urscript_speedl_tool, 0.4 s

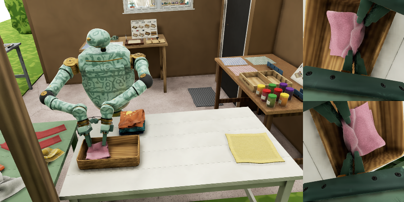R -416 879 1096, 20 92 -35, -1 -35 -93, 7. L -329 876 1100, -17 91 -37, -9 36 93, 7. Base. Camera 1736, -2 48 88, 100 5 0

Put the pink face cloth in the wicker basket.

speedl(in_tool([-0.003, -0.006, 0.011, 0.17, 0.00, 0.01]), a=5) # right
rq_move(204) # right
speedl(in_tool([0.000, 0.007, 0.010, -0.16, 0.01, -0.01]), a=5) # left
rq_move(243) # left
set_base([0.000, 0.000, 0.000])
